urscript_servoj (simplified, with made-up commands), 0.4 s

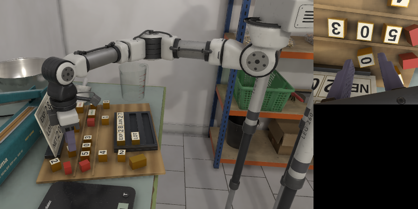R joints 36 87 -89 84 88 -91 28, 819 64 55, -1 1 -100, -34 94 1, 38. Torso joints 655. Base. Camera 669 707 521, -14 -87 -47, -99 14 3
servoj([0.6236, 1.5253, -1.5495, 1.4583, 1.5351, -1.5819, 0.4892])
rq_move(167)
set_torso([0.655])
set_base([0.000, 0.000, 0.0000])

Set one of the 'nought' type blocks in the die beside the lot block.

servoj([0.6243, 1.4982, -1.5658, 1.4584, 1.5108, -1.5632, 0.4898])
rq_move(223)
